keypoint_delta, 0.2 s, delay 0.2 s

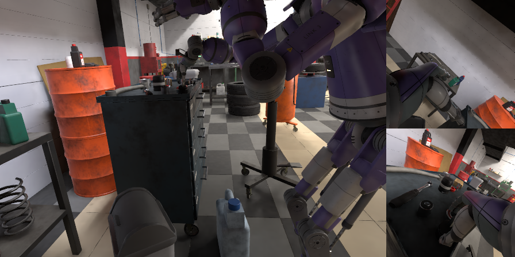R -71 113 1210, -20 97 15, -29 -20 93, 71, tips 15 4 125, 21 90 125, 4 90 125, -12 90 122. L -60 -134 794, -56 29 78, 81 -2 59, 96, tips 15 12 123, 21 -106 124, 4 -106 125, -13 -107 122. Camera 1102, -2 30 95, 100 6 0

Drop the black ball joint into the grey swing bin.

R504538505498499511503499497t500505500i500493500m500493500r500494500 L500500500
